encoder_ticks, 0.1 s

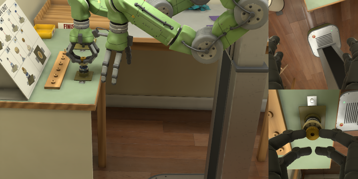R joints -14 -17 70 54 128 137 -35, 480 -100 71, 0 0 -100, -100 6 0, 20, tips 19 -19 131, 18 17 131, -18 11 128, -18 -11 128. L joints -13 -56 86 90 115 158 -164, 344 119 147, 4 -8 -100, -34 -94 6, 126, tips 18 74 147, 18 -74 147, -18 -74 147, -18 74 147. Torso joints 752. Base. Camera 329 1454 795, -3 -88 -48, -100 2 2
1893,1857,2844,2666,3510,3605,1655,20,19,-19,131,18,17,131,-18,11,128,-18,-11,128,1898,1412,3029,3066,3361,3850,184,126,18,74,147,18,-74,147,-18,-74,147,-18,74,147,752,0,0,2048

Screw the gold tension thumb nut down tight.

1901,1905,2773,2707,3484,3640,1957,5,18,-16,130,18,14,130,-18,14,129,-18,-14,130,1898,1412,3030,3066,3360,3850,184,126,18,74,147,18,-74,147,-18,-74,147,-18,74,147,752,0,0,2048
